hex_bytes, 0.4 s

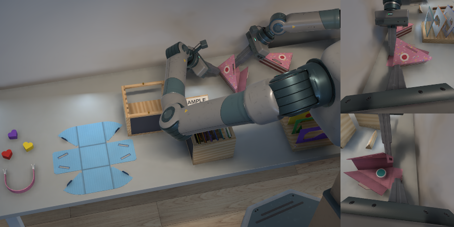R 273 1640 1514, -60 79 -12, -19 0 98, 0. L 192 1605 1451, 62 72 33, 47 0 -88, 0. Base. Camera 1658, 0 79 61, 100 0 0

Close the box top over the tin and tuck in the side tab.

800800800800800800FFF84F80081A7F77CE7F8FFF800800800
